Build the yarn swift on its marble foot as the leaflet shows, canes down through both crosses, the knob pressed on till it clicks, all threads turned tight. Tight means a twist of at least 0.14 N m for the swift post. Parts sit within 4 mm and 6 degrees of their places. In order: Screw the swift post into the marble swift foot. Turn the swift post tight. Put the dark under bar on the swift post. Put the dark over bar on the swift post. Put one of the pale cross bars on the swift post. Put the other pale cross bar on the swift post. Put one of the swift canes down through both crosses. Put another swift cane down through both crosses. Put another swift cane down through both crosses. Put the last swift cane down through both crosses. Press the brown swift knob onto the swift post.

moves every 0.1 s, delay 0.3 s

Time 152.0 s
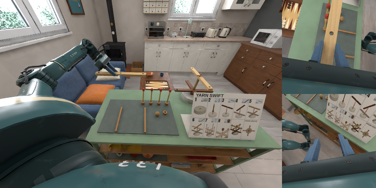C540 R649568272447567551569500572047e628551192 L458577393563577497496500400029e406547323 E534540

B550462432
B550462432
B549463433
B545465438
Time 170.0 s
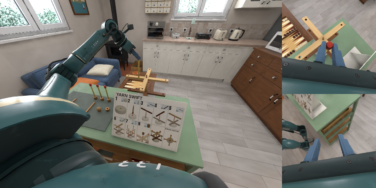C540 R649569272446567551569500572047e627551192 L499551400560574532546501411016e420547333 E534540

L539499492500484500500
L539505490500482500500
L539510489500481500500
L538513489500480500500
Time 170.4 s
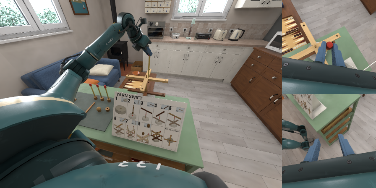C540 R649569272446567551569500572047e627551192 L516545398553573544563501423016e432544338 E534540

L536512490500481500500
L529509491500485500500
L519506494500490500500
L508503497
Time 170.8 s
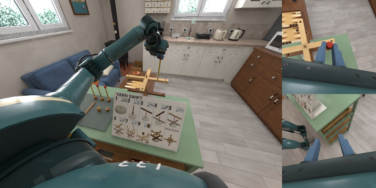C540 R649569272446567551569500572047e627551192 L532550393539573557582500443016e446544341 E534540

L502501499
hold
hold
L502500504
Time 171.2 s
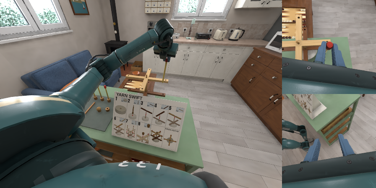C540 R649569272446567551569500572047e627551192 L539552391532573561588500453016e456544341 E534540

L505500509
L510500515
L513500520500499499500
L514501522501499499500
L513501521
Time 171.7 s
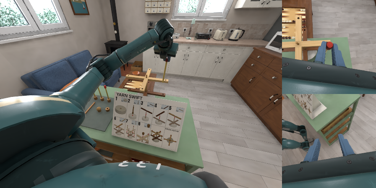C540 R649569272446567551569500572047e627551192 L540552393532573561588500453016e457544341 E534540

L510500517
L507500511
L504502505
L501505502
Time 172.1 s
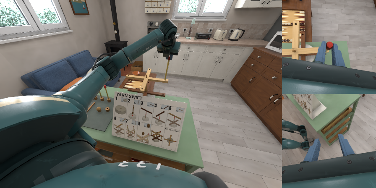C540 R649569272446567551569500572047e627551192 L546552401532572561589500454016e465542341 E534540

L500508500
L499510500
L499512499
L499513499
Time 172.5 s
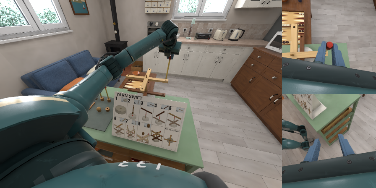C540 R649569272446567551569500572047e627551192 L548553404532572561589500454016e468541341 E534540

L500512498
L500510498
L500507499
hold
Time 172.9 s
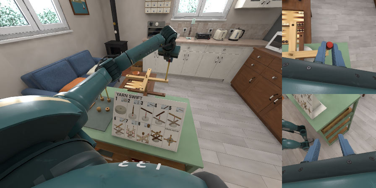C540 R649569272446567551569500572047e627551192 L548557404532572562589500454016e466544341 E534540

hold
hold
L500505500
L500512500
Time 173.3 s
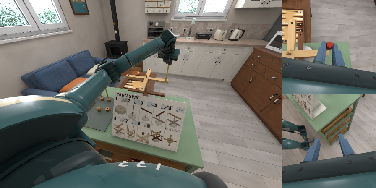C540 R649569272446567551569500572047e627551192 L548561404532572561589500454016e465546341 E534540

L500522500
L500530501
L500536501
L500536501
L500533501
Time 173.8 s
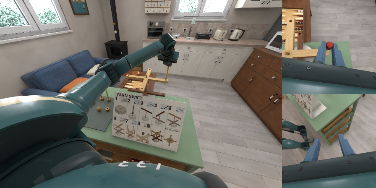C540 R649569272446567551569500572047e627551192 L548566404532572561589500454016e465548340 E534540

L500531500
L500526500
L500521500
L500514500
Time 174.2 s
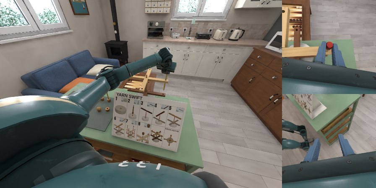C540 R649569272446567551569500572047e627551192 L548581404532572561589500454016e463555340 E534540

L500511500
L500507501
L500505500
hold
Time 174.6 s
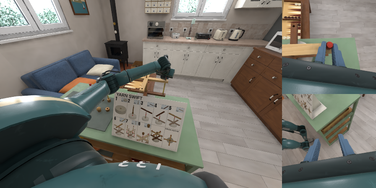C540 R649569272446567551569500572047e627551192 L548590404532572561589500454016e462559339 E534540

L500501500
hold
hold
hold
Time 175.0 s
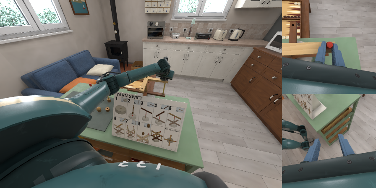C540 R649569272446567551569500572047e627551192 L548592404532572561589500454016e462560338 E534540

hold
L500500500500500500520
hold
hold
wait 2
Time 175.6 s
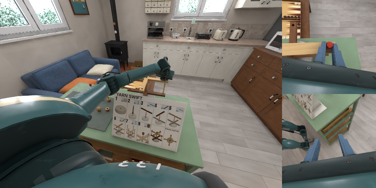C540 R649569272446567551569500572047e627551192 L548592404532572561589500454018e463560338 E534540

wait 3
L500494500
L499487500
L490479500
L479476500
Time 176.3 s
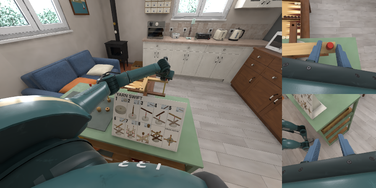C540 R649569272446567551569500572047e627551192 L548592404532572561589500454036e463560338 E534540

L465480500
L454486500e455493500
L448489500
L447489500500499500500
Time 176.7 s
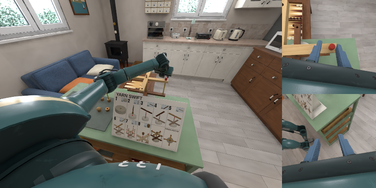C540 R649569272446567551569500572047e627551192 L543585404532572561589500454036e458557339 E534540

L447492500500497500500
L448496501499495500500
L448500501499493500500
L447503502500491500500
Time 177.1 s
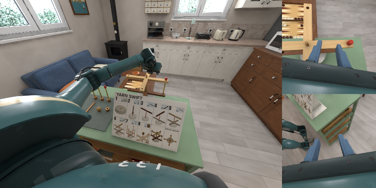C540 R649569272446567551569500572047e627551192 L523579404532572562589500454036e439555338 E534540

L447508501500489500500
L447511501499487500500
L447513501499485500500
L446515502500484501500
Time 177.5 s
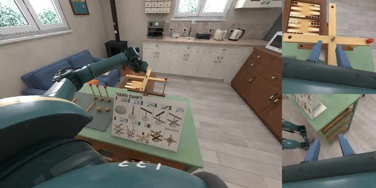C540 R649569272446567551569500572047e627551192 L500578404526572564593499463036e422553333 E534540

L447517501500484501500
L447518500499484500500
L447519500499484500500
L447519499500484501500
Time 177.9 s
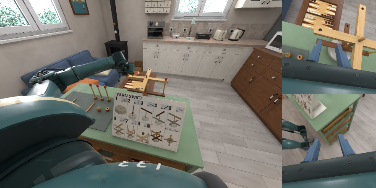C540 R649569272446567551569500572047e627551192 L477584405512572568599499483036e409550325 E534540

L448520499500486501500
L448520498500487500500
L449520498500487500500
L452519498500488501500
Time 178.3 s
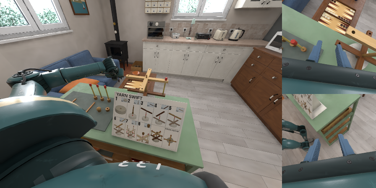C540 R649569272446567551569500572047e627551192 L455592404496573568600500507036e400547318 E534540

L462515498500492501500
L475509499500495500500
L488505499
hold
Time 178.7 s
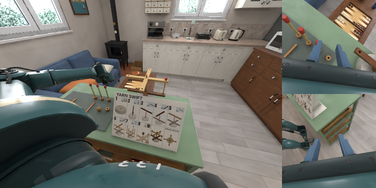C540 R649569272446567551569500572047e627551192 L434600404483573566597500525036e395542312 E534540

hold
hold
hold
hold
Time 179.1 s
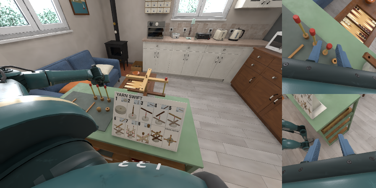C540 R649569272446567551569500572047e627551192 L427603403480573566596500529036e393541310 E534540

L501499500
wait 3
L501507505499499500500
L501513508
L501518507499500499500
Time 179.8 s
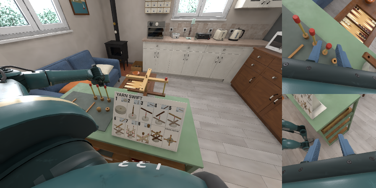C540 R649569272446567551569500572047e627551192 L427603403480573566596500529036e393541311 E534540

L500519503
L500516501
L500512501
L500507500
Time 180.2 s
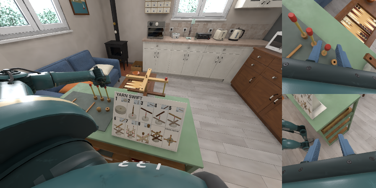C540 R649569272446567551569500572047e627551192 L427607405480574564596500529036e395544313 E534540

hold
hold
hold
L500500500500500500464
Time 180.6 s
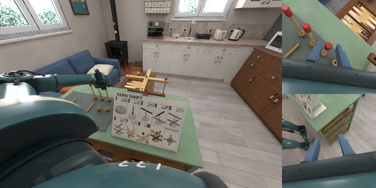C540 R649569272446567551569500572047e627551192 L427613406481574564596499529036e396546314 E534540

hold
hold
hold
hold
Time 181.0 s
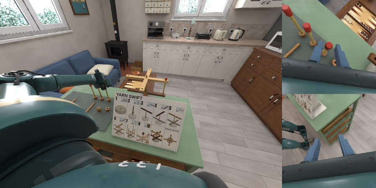C540 R649569272446567551569500572047e627551192 L427613406481574564596499529027e396545314 E534540

hold
L500499500
L500494500
L500487500
L500478500
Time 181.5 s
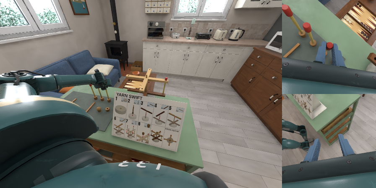C540 R649569272446567551569500572047e627551192 L427613406481574564596499529016e396545314 E534540

L502470501
L510464502499501500500
L519461504500503500500
L527460505500504500500
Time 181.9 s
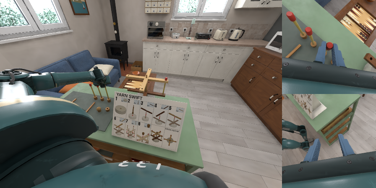C540 R649569272446567551569500572047e627551192 L427606406481574565596500529016e395544313 E534540

L532461504500505500500
L536461503500506500500
L538462501500506500500e515503516
L539463500500506500500
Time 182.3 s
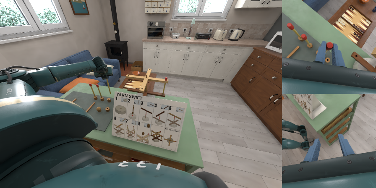C540 R649569272446567551569500572047e627551192 L436589408483574565597500525016e396543314 E534540

L540463500501507500500
L540464499500507500500
L540464499500507500500
L540465499500506500500
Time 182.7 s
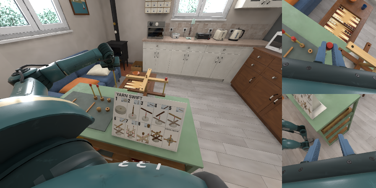C540 R649569272446567551569500572047e627551192 L452573408489574567599500517016e402545320 E534540

L538467499501506500500
L530474500501505500500
L519483500500503500500
L509492500
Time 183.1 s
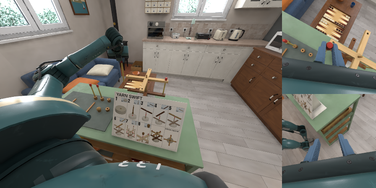C540 R649569272446567551569500572047e627551192 L469558408495574568600500507016e414546329 E534540

hold
L500500500
hold
hold
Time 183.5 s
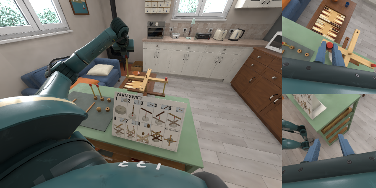C540 R649569272446567551569500572047e627551192 L476551408498573568600500504016e421545333 E534540

hold
hold
L499501500
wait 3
L500500504
L499500509
L498500516501500499500
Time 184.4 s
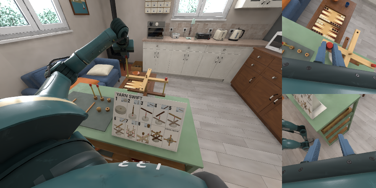C540 R649569272446567551569500572047e627551192 L476552408498573568600500504016e421545333 E534540

L497501521
L498501524
L498501524501501500500
L498500519
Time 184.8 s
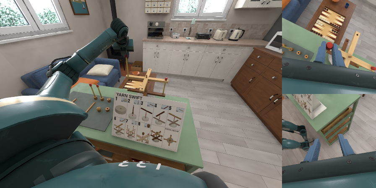C540 R649569272446567551569500572047e627551192 L475552413498573568600499504016e422545334 E534540

L498500512501500500500
L499502506
L500505502
L500508500
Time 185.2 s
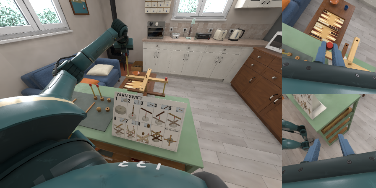C540 R649569272446567551569500572047e627551192 L474552422499573569600499503016e427544336 E534540

L500510500
L500512500
L500513500
L500512501
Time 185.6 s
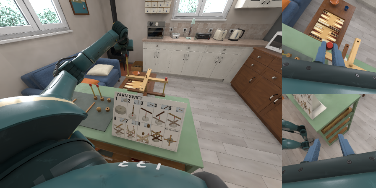C540 R649569272446567551569500572047e627551192 L474555422498572569600499503016e427545336 E534540

L500510501
L500507500
hold
hold
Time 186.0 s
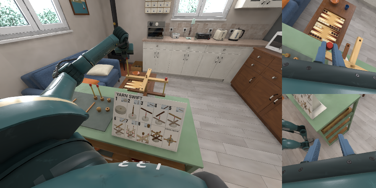C540 R649569272446567551569500572047e627551192 L474560423499572569600499503016e426547335 E534540

hold
L500505500
L500512500
L500522501
L500530501
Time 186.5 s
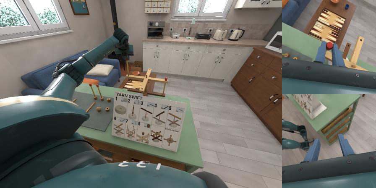C540 R649569272446567551569500572047e627551192 L474561423499572569600499503016e425548335 E534540

L500535500
L499536500
L499534500
L499531500500499500500
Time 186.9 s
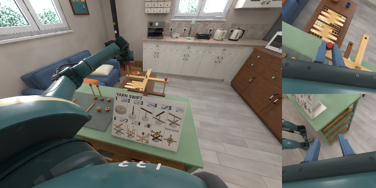C540 R649569272446567551569500572047e627551192 L474572423499572569600499503016e424550334 E534540

L499526500
L500521500
L500515500
L499511501
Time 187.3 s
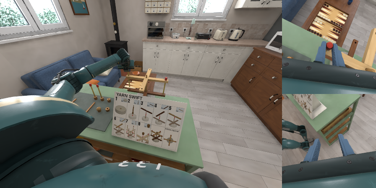C540 R649569272446567551569500572047e627551192 L474584423499572569600499503016e422555332 E534540

L499508501
L499505500
L498503500
hold
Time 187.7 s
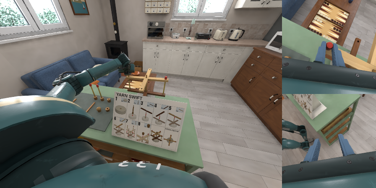C540 R649569272446567551569500572047e627551192 L475591423499572569600498503016e422557332 E534540

hold
hold
L498500501500500501520
hold
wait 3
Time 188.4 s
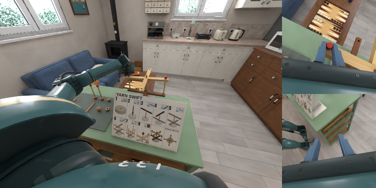C540 R649569272446567551569500572047e627551192 L475593423499573569600498503016e422558332 E534540

hold
hold
hold
hold
hold
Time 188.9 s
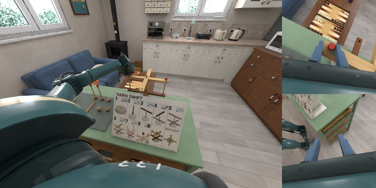C540 R649569272446567551569500572047e627551192 L474593423499573569600499503034e422558332 E534540

hold
hold
L501494500
L499487499
L492480495500499500500e491490498
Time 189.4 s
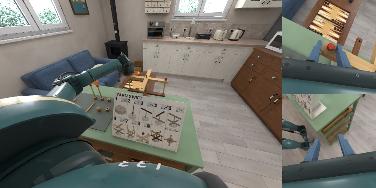C540 R649569272446567551569500572047e627551192 L474593423499572569600499503036e422558332 E534540

L482478491500497500500e484487495
L469481485500496500500
L459487480500495500500
L454491478499494500500
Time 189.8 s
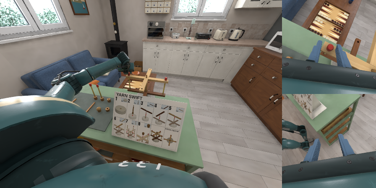C540 R649569272446567551569500572047e627551192 L473588422498572569600499503036e421555331 E534540

L455494479499493500500
L456500482500492500500
L457507487500490500500
L458518493499488500500
